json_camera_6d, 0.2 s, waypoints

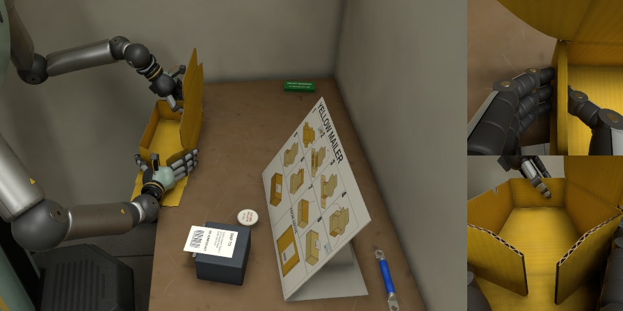R -194 4 1388, 16 -58 80, 98 3 -18, 126, tips 0 -96 132, 23 85 142, 0 75 145, -23 76 147. L -154 -162 1546, 62 63 47, -14 68 -72, 3, tips 0 25 143, 23 3 145, 0 4 144, -23 5 143. Base. Camera 942, -2 -75 -66
{"right": {"position": [-0.194, 0.004, 1.388], "rotation": [-0.079, -0.816, -0.572, 0.984, 0.028, -0.176], "gripper": 0.126, "thumb": [0.000, -0.096, 0.132], "index": [0.023, 0.085, 0.142], "middle": [0.000, 0.075, 0.145], "ring": [-0.023, 0.076, 0.147]}, "left": {"position": [-0.154, -0.162, 1.546], "rotation": [0.775, -0.378, -0.507, -0.144, 0.675, -0.723], "gripper": 0.003, "thumb": [0.000, 0.025, 0.143], "index": [0.023, 0.003, 0.145], "middle": [0.000, 0.004, 0.144], "ring": [-0.023, 0.005, 0.143]}, "base": [0.000, 0.000, 0.000]}

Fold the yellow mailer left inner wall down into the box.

{"right": {"position": [-0.196, 0.004, 1.392], "rotation": [-0.076, -0.804, -0.590, 0.987, 0.024, -0.159], "gripper": 0.126, "thumb": [0.000, -0.090, 0.137], "index": [0.023, 0.079, 0.146], "middle": [0.000, 0.068, 0.148], "ring": [-0.023, 0.065, 0.151]}, "left": {"position": [-0.155, -0.160, 1.546], "rotation": [0.774, -0.378, -0.508, -0.146, 0.674, -0.724], "gripper": 0.000, "thumb": [0.000, 0.000, 0.134], "index": [0.023, 0.021, 0.134], "middle": [0.000, 0.021, 0.133], "ring": [-0.023, 0.019, 0.134]}, "base": [0.000, 0.000, 0.000]}
